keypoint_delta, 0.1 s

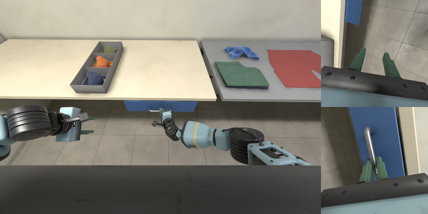R 3 642 439, -31 33 89, 0 -94 35, 12. L -296 444 231, 13 89 43, 1 44 -90, 43. Base. Head 0 54. Camera 1353, 0 81 59, 100 0 0

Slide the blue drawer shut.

R498502509502489504502511496 L500501501499499500499500500 B500500500
